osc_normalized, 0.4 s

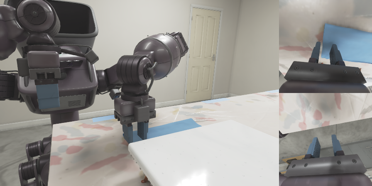R 693 -26 1038, 13 0 -99, 99 5 13, 36. L 728 167 929, 1 1 -100, -5 100 1, 30. Camera 1105 4 1147, -88 41 -24, 42 91 1

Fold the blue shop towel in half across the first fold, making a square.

[0.000, 0.000, 0.000, 0.000, 0.000, 0.000, 0.24, -0.003, -0.005, -0.092, 0.024, 0.000, -0.022, 0.37]
